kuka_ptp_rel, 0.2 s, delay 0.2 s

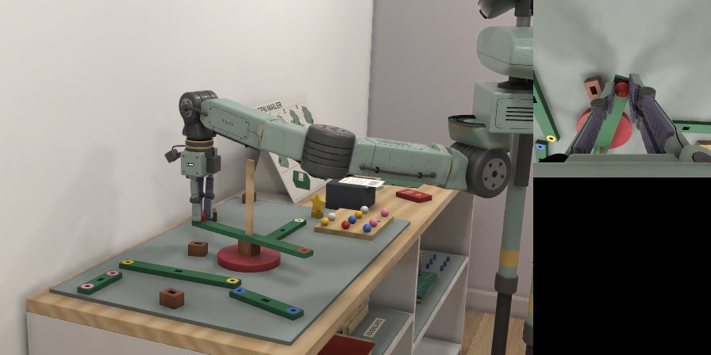R joints -33 99 85 74 82 97 -23, 831 -48 92, 0 0 -100, -32 -95 0, 19. Torso joints 610. Base. Camera 542 1618 585, 8 -97 -24, -100 -9 2

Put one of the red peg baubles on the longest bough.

PTP_REL {A1 0.00, A2 0.00, A3 -0.01, A4 0.16, A5 -0.02, A6 -0.01, A7 -0.17}
GRIP(10.4)
